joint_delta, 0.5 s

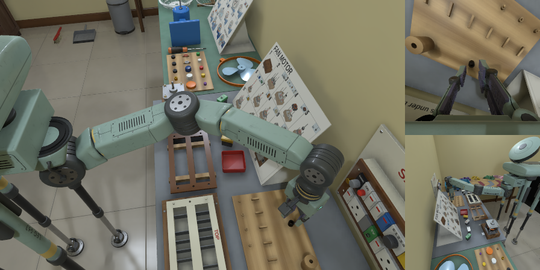R joints -13 103 91 61 78 95 106, 841 -197 64, 0 0 -100, -44 90 0, 26. Torso joints 552. Base. Camera 571 -477 770, 6 66 -75, 99 -14 -4

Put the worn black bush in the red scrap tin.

R501494503504505492496500 B500500500
